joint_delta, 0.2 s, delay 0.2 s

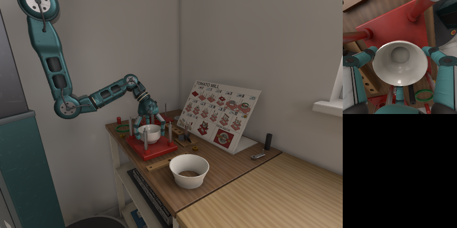R joints 34 -3 115 -29 -81 -139, 320 -233 73, 0 -4 -100, -19 98 -4, 108, tips 0 -63 152, 54 31 152, -53 31 153. Torso joints 722. Base. Camera -311 -681 420, 84 44 -32, 46 -89 -1

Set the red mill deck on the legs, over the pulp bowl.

R500501504500497498509t500495500i504502500m495503500 B500500500
